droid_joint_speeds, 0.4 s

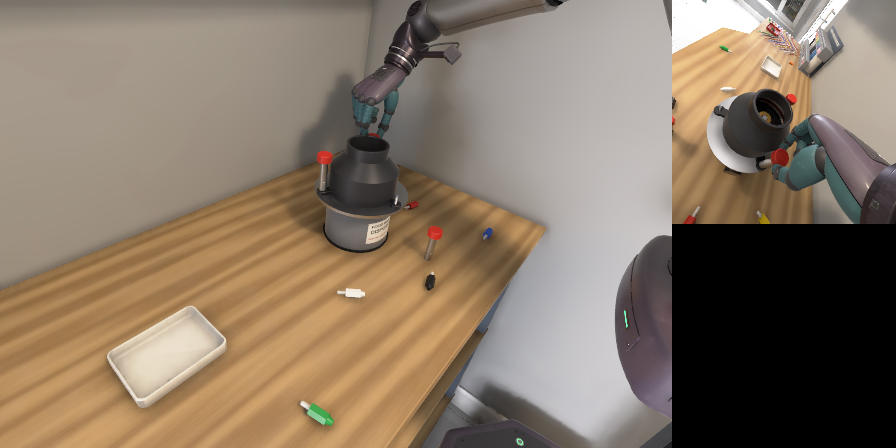R joints 27 51 11 61 30 73 -102, 634 -109 193, -1 0 -100, 31 95 0, 11, tips 14 28 124, 16 64 125, 7 43 69, -9 40 61, -21 40 55. Torso joints 708. Base. Camera 307 546 483, 42 -70 -58, -82 -56 8

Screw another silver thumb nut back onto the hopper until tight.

[-0.41, -0.54, -0.43, 0.92, 0.31, -1.47, 1.46, 1.00, 0.000, 0.000, 0.000, 0.000, 0.000, 0.000, 0.000, 0.000, -0.008, -0.001, 0.001, -0.008, -0.001, 0.002, -0.006, 0.000, 0.000, 0.000, 0.000]
